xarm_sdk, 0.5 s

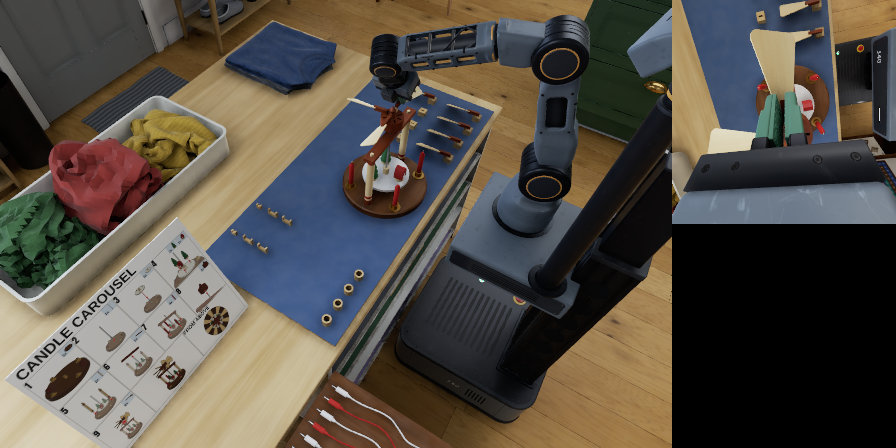R 447 8 319, -4 -51 -86, -100 2 3, 7. Base. Camera 66 910 1083, 32 -50 -81, -84 -54 0
arm.set_servo_cartesian([446.5, 8.4, 318.6, 177.8, -30.9, -89.9])
arm.set_gripper_position(62)
base.move(0.0, 0.0, 0.0)

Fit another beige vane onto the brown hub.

arm.set_servo_cartesian([446.6, 13.2, 318.2, 177.6, -36.7, -89.2])
arm.set_gripper_position(0)
base.move(0.1, 0.0, 0.0)
